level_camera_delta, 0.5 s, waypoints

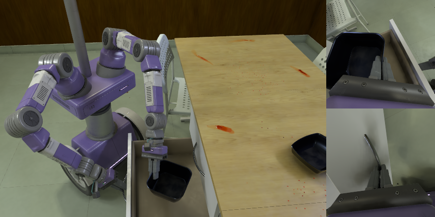R -185 1050 668, 65 75 5, -75 66 -7, 8. L -37 887 619, -4 78 -63, -88 27 38, 7. Camera 1512, 0 65 76, 100 0 0

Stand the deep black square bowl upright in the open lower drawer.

R494504500500500502492 L501617500500500500493
